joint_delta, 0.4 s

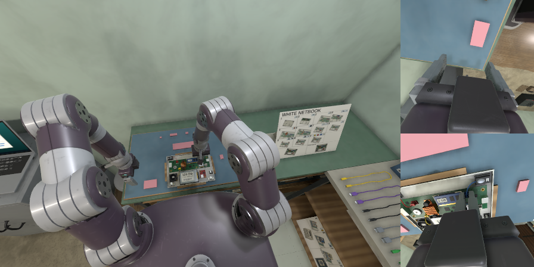R joints -18 40 43 82 0 14 18, 412 -78 41, 0 0 -100, 0 -100 0, 10. L joints 15 23 35 114 0 8 -106, 339 264 125, 0 0 -100, -100 1 0, 94. Torso joints 828. Base. Camera 15 -11 853, 57 -9 -81, -16 -99 0

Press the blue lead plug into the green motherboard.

R496503515501464460540490 L499502499497498503502500 B500500500
